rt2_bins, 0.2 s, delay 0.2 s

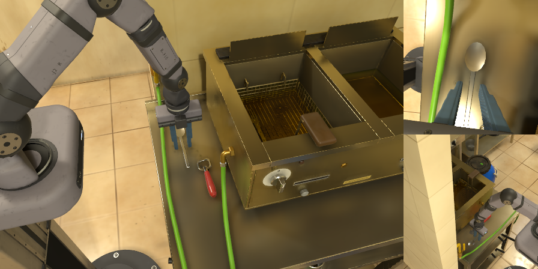R 408 191 12, 1 1 -100, 100 -2 1, 33. Camera 337 -435 774, 14 64 -75, 97 -23 -2

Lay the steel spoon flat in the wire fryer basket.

0 128 128 128 128 128 128 255
